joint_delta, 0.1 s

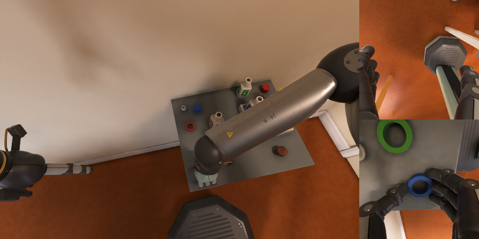R joints 97 7 -117 115 -63 -4 15, 369 -1 18, 0 0 -100, -100 0 0, 34, tips 0 -25 144, 23 21 146, 0 27 147, -23 22 145. L joints -10 132 15 123 -65 34 -130, 411 381 277, 0 0 -100, 0 -100 0, 126, tips 0 76 145, 23 -74 147, 0 -74 147, -23 -74 147. Torso joints 692. Base. Camera 295 65 707, 41 -4 -91, -22 -97 -6

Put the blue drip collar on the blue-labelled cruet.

R515506513515491513509485t500506499i500497500m500491498r500498500 L501500500501500500500500 B500500500
